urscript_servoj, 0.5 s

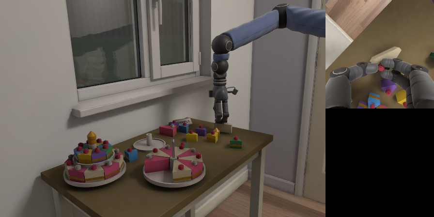R joints 121 64 -132 119 -72 6 37, 621 -452 51, 0 1 -100, -24 97 1, 6, tips 0 -15 158, 15 12 159, -15 13 160. Torso joints 592. Base. Camera 595 790 441, 23 -94 -25, -97 -23 -4
servoj([2.1178, 1.1126, -2.2968, 2.0714, -1.2605, 0.0989, 0.6455])
rq_move(246)
set_thumb([0.000, -0.015, 0.158])
set_index([0.015, 0.012, 0.159])
set_middle([-0.015, 0.013, 0.160])
set_torso([0.592])
set_base([0.000, 0.000, 0.0000])

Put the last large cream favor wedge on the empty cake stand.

servoj([2.1728, 1.0305, -2.2450, 2.0795, -1.3039, 0.1915, 0.6811])
rq_move(255)
set_thumb([0.000, -0.014, 0.157])
set_index([0.015, 0.011, 0.159])
set_middle([-0.015, 0.012, 0.159])
set_base([0.000, 0.000, 0.0006])
